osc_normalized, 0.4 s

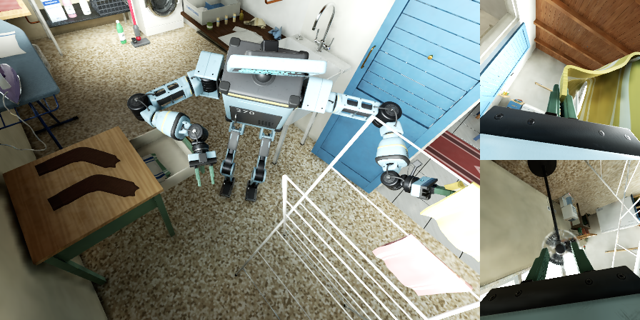R 539 -135 967, 82 38 -43, -42 91 0, 43. L 477 745 1155, 49 62 61, 65 -73 23, 3. Base. Camera 1006 9 1806, -59 -3 -81, -19 98 10

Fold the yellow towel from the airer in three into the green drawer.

[0.000, 0.000, 0.000, 0.000, 0.000, 0.000, 0.21, -0.205, 0.080, 0.060, -0.408, -0.057, -0.051, 1.00, 0.000, 0.000, 0.000]
